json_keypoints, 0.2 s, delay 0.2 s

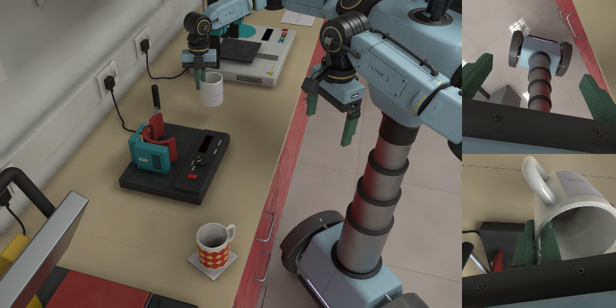R 403 -509 998, 6 13 -99, -89 45 0, 6. L 371 91 1229, 0 0 -100, 0 -100 0, 110. Camera 899 634 1795, -35 -66 -67, -88 47 0
{"right": {"points": [395.3, -523.9, 1116.7, 414.6, -514.5, 997.9, 391.4, -502.7, 997.9]}, "left": {"points": [370.6, 90.9, 1349.4, 370.7, 26.0, 1229.3, 370.5, 156.0, 1229.4]}}

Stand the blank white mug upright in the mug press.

{"right": {"points": [422.9, -492.7, 1121.6, 442.4, -490.2, 1002.8, 430.1, -474.4, 1002.8]}, "left": {"points": [370.5, 91.2, 1349.2, 370.6, 26.2, 1229.2, 370.4, 156.2, 1229.2]}}
